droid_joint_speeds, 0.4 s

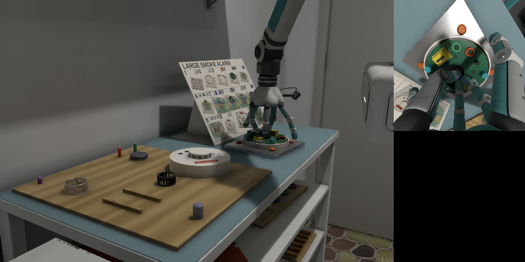R joints 52 52 89 0 40 -121, 422 -466 51, 0 0 -100, 36 93 0, 5, tips 0 -9 146, 89 -29 145, 6 10 146, -7 10 146, -100 -33 140. Torso joints 753. Base. Camera 187 655 326, 38 -90 -23, -92 -39 0

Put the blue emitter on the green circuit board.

[0.00, -0.03, 0.01, 0.00, 0.02, 0.00, 0.97, 0.000, -0.019, 0.008, 0.000, 0.000, 0.000, 0.011, 0.020, 0.012, -0.011, 0.017, 0.010, 0.000, 0.000, 0.000, 0.000, 0.000, 0.000, 0.000]
